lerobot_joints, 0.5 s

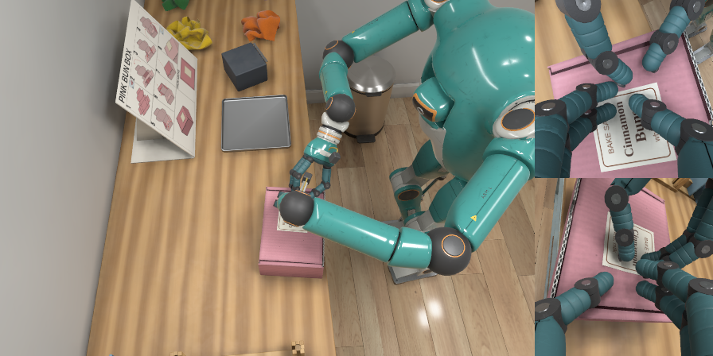R joints 73 19 -51 101 32 -63 78, 518 176 94, 51 64 -58, 82 -14 56, 20, tips 0 -18 145, 12 19 146, -12 19 147. L joints 78 63 -49 79 109 -85 -2, 547 208 92, -7 -50 -86, -84 49 -21, 10, tips 0 13 145, 12 -14 147, -12 -14 146. Torso joints 449. Base. Camera 645 771 1115, -3 -54 -84, -99 14 -5
{"right_j1.pos": 73.3, "right_j2.pos": 19.2, "right_j3.pos": -51.4, "right_j4.pos": 100.6, "right_j5.pos": 32.5, "right_j6.pos": -63.2, "right_j7.pos": 78.4, "right_grip.pos": 16, "right_thumb_x.pos": 0.0, "right_thumb_y.pos": -18.3, "right_thumb_z.pos": 145.1, "right_index_x.pos": 11.5, "right_index_y.pos": 18.9, "right_index_z.pos": 146.4, "right_middle_x.pos": -11.5, "right_middle_y.pos": 18.8, "right_middle_z.pos": 147.0, "left_j1.pos": 77.7, "left_j2.pos": 62.5, "left_j3.pos": -49.0, "left_j4.pos": 78.9, "left_j5.pos": 108.8, "left_j6.pos": -84.7, "left_j7.pos": -2.0, "left_grip.pos": 8, "left_thumb_x.pos": 0.0, "left_thumb_y.pos": 13.1, "left_thumb_z.pos": 145.1, "left_index_x.pos": 11.5, "left_index_y.pos": -13.5, "left_index_z.pos": 146.5, "left_middle_x.pos": -11.5, "left_middle_y.pos": -14.3, "left_middle_z.pos": 146.4, "t1.pos": 448.6, "forward.pos": 0.0, "left.pos": 0.0, "turn_left.pos": 0.0}

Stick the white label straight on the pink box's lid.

{"right_j1.pos": 73.1, "right_j2.pos": 18.8, "right_j3.pos": -52.0, "right_j4.pos": 99.5, "right_j5.pos": 32.3, "right_j6.pos": -63.1, "right_j7.pos": 78.1, "right_grip.pos": 32, "right_thumb_x.pos": 0.0, "right_thumb_y.pos": -38.1, "right_thumb_z.pos": 149.3, "right_index_x.pos": 11.5, "right_index_y.pos": 19.0, "right_index_z.pos": 146.4, "right_middle_x.pos": -11.5, "right_middle_y.pos": 18.9, "right_middle_z.pos": 146.9, "left_j1.pos": 75.7, "left_j2.pos": 65.1, "left_j3.pos": -47.5, "left_j4.pos": 75.3, "left_j5.pos": 110.0, "left_j6.pos": -87.0, "left_j7.pos": -8.0, "left_grip.pos": 10, "left_thumb_x.pos": 0.0, "left_thumb_y.pos": 15.3, "left_thumb_z.pos": 145.2, "left_index_x.pos": 11.5, "left_index_y.pos": -13.2, "left_index_z.pos": 146.3, "left_middle_x.pos": -11.5, "left_middle_y.pos": -14.4, "left_middle_z.pos": 146.5, "t1.pos": 447.9, "forward.pos": 0.0, "left.pos": 0.0, "turn_left.pos": 0.0}
